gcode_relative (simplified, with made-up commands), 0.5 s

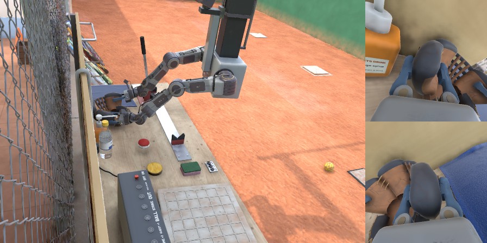R 627 -113 100, 96 13 -25, 8 -98 -20, 50. L 642 115 101, 96 -23 -16, -17 -93 32, 47. Base. Camera 541 1464 999, -19 -81 -55, -98 15 13

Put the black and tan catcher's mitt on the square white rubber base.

T1 G91 G1 X0.6 Y0.2 Z0.0 A0.4 B0.0 C0.0 S34.9
T2 G91 G1 X-0.7 Y-0.3 Z0.0 A-0.2 B-0.2 C0.1 S32.7
